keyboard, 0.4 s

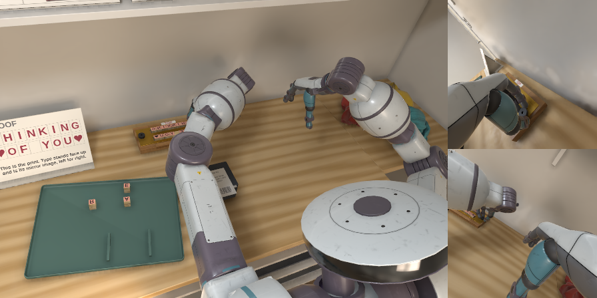R 356 773 950, 0 100 0, -39 0 92, 119, tips 21 -14 152, 30 130 154, 6 130 155. L 30 970 1064, -2 100 0, 100 2 8, 18, tips 22 -39 153, 34 -77 155, 9 -77 154. Base. Camera 1018, 9 72 69, 99 -12 0

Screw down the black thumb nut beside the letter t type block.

L> d1 r1 e13 x15 thumb -1 2 1 middle 0 1 0
